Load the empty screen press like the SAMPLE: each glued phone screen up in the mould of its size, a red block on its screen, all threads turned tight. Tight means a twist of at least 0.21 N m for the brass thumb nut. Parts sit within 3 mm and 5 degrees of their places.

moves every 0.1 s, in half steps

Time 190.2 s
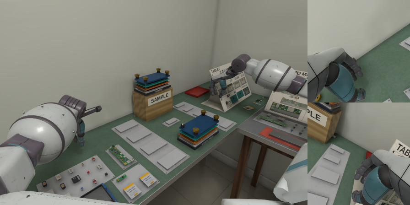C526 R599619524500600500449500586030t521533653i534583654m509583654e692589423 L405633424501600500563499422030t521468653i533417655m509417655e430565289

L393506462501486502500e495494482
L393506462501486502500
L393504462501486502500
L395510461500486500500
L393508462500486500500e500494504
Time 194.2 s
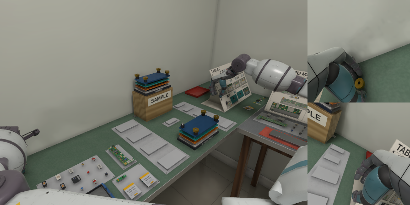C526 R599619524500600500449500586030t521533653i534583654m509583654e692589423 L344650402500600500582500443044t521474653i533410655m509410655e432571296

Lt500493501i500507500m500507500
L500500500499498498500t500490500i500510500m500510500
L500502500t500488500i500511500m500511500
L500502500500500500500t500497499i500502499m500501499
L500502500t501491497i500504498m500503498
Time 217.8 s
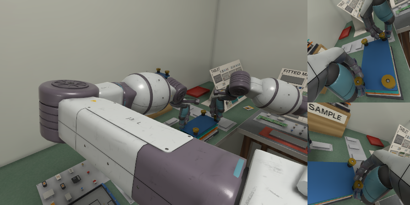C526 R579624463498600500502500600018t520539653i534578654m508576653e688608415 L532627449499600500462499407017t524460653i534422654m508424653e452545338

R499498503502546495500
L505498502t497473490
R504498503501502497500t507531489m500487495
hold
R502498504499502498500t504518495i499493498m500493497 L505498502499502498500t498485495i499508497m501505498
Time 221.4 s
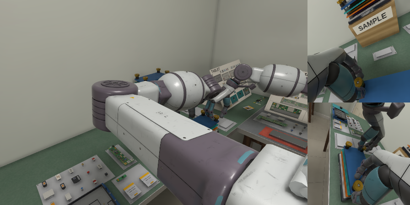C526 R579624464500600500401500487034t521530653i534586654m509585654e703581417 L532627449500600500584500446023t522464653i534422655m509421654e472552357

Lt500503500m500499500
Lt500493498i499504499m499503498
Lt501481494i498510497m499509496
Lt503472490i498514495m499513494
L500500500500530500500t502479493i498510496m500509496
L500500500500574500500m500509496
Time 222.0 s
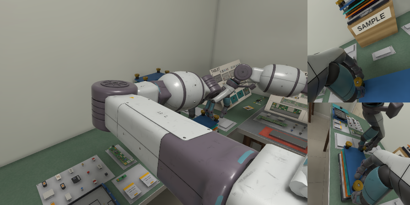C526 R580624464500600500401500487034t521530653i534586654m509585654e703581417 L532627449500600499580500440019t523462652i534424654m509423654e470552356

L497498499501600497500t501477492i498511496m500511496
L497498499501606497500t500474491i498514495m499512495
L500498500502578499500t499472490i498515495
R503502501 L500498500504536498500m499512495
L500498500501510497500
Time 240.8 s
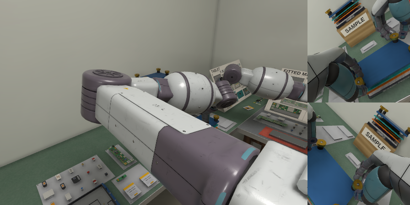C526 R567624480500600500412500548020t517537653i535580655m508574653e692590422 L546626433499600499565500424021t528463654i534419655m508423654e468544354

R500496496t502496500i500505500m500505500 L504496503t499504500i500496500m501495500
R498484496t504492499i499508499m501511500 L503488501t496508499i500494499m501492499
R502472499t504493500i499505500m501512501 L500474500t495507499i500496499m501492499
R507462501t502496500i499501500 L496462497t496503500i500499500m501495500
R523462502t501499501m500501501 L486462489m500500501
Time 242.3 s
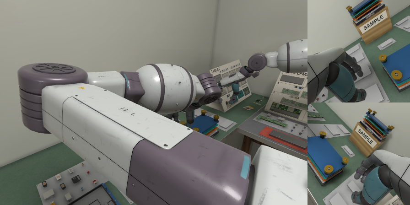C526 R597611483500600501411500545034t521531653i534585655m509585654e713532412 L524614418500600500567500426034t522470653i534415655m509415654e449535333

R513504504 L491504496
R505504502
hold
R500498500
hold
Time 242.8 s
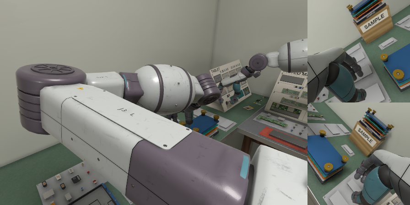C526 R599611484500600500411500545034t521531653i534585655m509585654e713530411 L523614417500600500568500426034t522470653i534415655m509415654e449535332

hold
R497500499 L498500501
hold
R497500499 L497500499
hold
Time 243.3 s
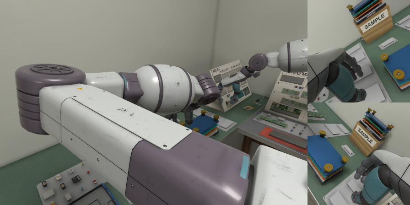C526 R598611484500600500411500545034t521531653i534585655m509585654e713530412 L523614417500600500568500426034t522470653i534415655m509415654e448535332

hold
hold
hold
hold
hold
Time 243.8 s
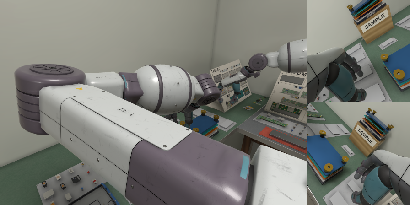C526 R598611484500600500411500545034t521531653i534585655m509585654e713531412 L523614417500600500568500426034t522470653i534415655m509415654e448535331

hold
hold
hold
hold
hold
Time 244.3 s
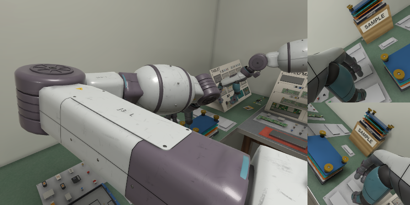C526 R598611484500600500411500545034t521531653i534585655m509585654e713531412 L523614417500600500568500426034t522470653i534415655m509415654e448535332

done
